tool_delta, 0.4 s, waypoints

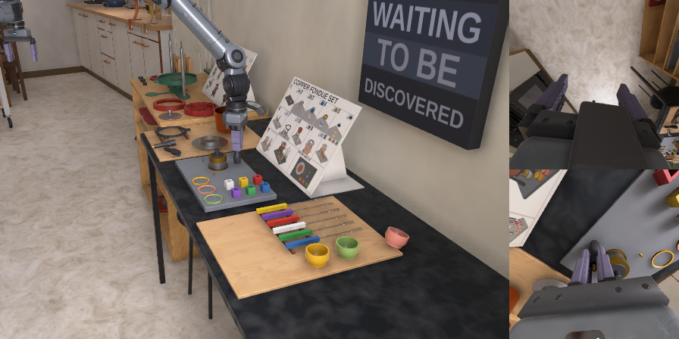R -54 551 1411, 1 100 0, -23 0 -97, 15. L -992 372 1971, 0 100 0, 100 0 3, 94. Base. Camera 633, 0 41 91, 100 -1 0

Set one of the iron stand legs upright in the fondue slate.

R499500501499500594493 L500500500 B500500500
